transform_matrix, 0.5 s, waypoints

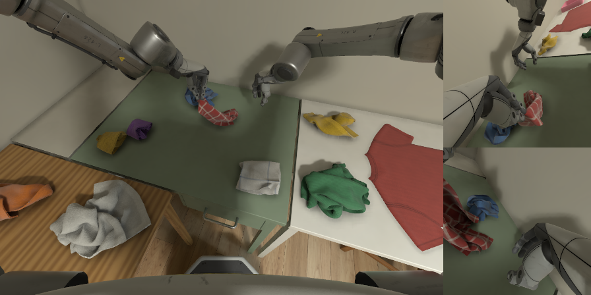R 736 -152 899, 0 0 -100, 97 26 0, 35, tips 14 25 134, 25 76 136, 6 77 135, -11 78 132. L 682 79 958, 0 0 -100, -64 77 0, 0, tips 17 -44 135, 26 -54 136, 5 -51 135, -11 -51 132. Base. Head 0 53. Camera 131 0 1393, 59 0 -80, 0 -100 0
right matrix: -0.257 0.966 0.000 0.736 0.966 0.257 -0.001 -0.152 0.000 0.000 -1.000 0.899; gripper: 0.035; thumb: 0.014 0.025 0.134; index: 0.025 0.076 0.136; middle: 0.006 0.077 0.135; ring: -0.011 0.078 0.132
left matrix: -0.770 -0.638 0.000 0.682 -0.638 0.770 -0.002 0.079 0.001 -0.002 -1.000 0.958; gripper: 0.000; thumb: 0.017 -0.044 0.135; index: 0.026 -0.054 0.136; middle: 0.005 -0.051 0.135; ring: -0.011 -0.051 0.132
base: 0.000 0.000 0.000
head: 0.000 0.930

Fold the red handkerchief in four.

right matrix: -0.257 0.966 0.000 0.736 0.966 0.257 -0.001 -0.152 -0.001 0.000 -1.000 0.899; thumb: 0.015 0.025 0.134; middle: 0.006 0.076 0.135
left matrix: -0.791 -0.612 -0.006 0.676 -0.612 0.791 -0.001 0.083 0.006 0.003 -1.000 0.968; thumb: 0.023 -0.085 0.113; index: 0.018 -0.030 0.123; middle: 0.005 -0.039 0.128
head: 0.001 0.931
